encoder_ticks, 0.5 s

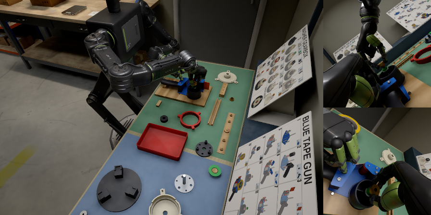R joints 92 41 -98 99 103 -49 -21, 478 -70 108, 0 -1 -100, 27 96 -1, 17, tips 14 30 124, 24 63 125, 6 62 125, -10 43 56, -22 42 51. L joints 31 20 -78 131 -36 -83 65, 396 -37 90, 62 -19 -76, -73 20 -65, 0, tips 21 -44 80, 17 -47 124, 6 -44 74, -10 -40 66, -22 -38 60. Torso joints 432. Base. Camera 712 -921 799, -33 63 -70, 92 40 -7
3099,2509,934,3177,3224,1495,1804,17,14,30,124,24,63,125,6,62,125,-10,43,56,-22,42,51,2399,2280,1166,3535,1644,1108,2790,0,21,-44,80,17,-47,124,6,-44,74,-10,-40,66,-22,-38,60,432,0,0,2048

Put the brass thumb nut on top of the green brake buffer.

3095,2509,934,3175,3222,1497,1801,2,15,40,121,23,58,124,6,56,122,-10,43,55,-21,41,51,2383,2288,1157,3519,1622,1128,2809,0,22,-44,81,17,-48,125,6,-44,75,-10,-40,67,-22,-39,60,432,0,0,2048
